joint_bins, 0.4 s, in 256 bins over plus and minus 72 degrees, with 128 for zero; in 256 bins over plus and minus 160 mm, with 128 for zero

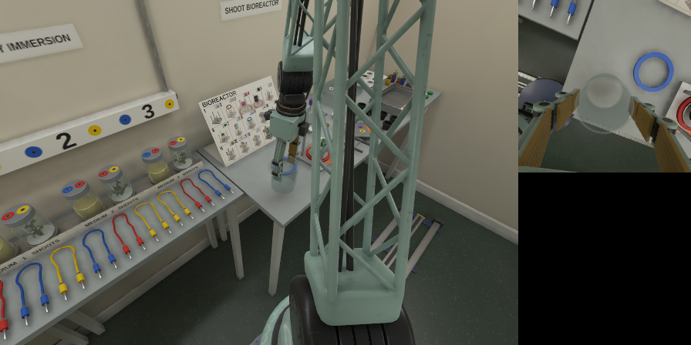R joints 39 27 131 0 22 126, 462 -353 137, 0 -1 -100, 26 -96 1, 99. Torso joints 154. Base. Camera 42 155 738, 53 -48 -69, -67 -74 0

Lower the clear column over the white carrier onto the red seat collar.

134 121 114 128 149 122 138 128 128 128 128
